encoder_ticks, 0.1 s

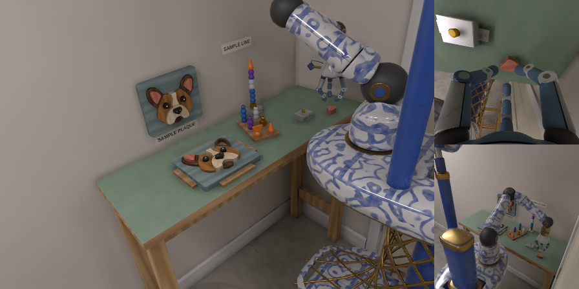R joints -11 56 -75 118 64 64 20, 348 -274 76, -1 1 -100, -43 -90 0, 34, tips 0 -25 146, 22 12 146, -22 13 146. Torso joints 580. Base. Camera -218 816 622, 66 -54 -52, -69 -72 -12
1918,2687,1195,3390,2771,2772,2274,34,0,-25,146,22,12,146,-22,13,146,580,0,0,2048

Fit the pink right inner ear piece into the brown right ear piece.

1943,2701,1218,3388,2794,2752,2264,35,0,-25,146,22,13,146,-23,13,146,580,0,0,2048
